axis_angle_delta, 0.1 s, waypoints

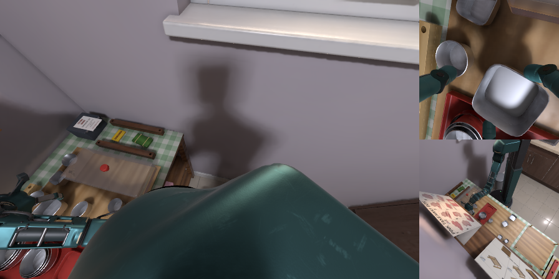R 547 378 83, 32 11 -94, -89 -30 -34, 91, tips 0 -52 153, 47 27 152, -48 28 152. Base. Head -42 59. Camera 81 -46 651, 38 -35 -85, -68 -74 0

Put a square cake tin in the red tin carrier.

position: -6.4 0.6 2.7; rotation: 0.06 0.00 -1.00 1.2; gripper: 7.6; thumb: 0.0 0.0 0.0; index: -0.4 -0.2 0.0; middle: 0.5 -0.3 0.0
base: 0.0 0.0 0.0
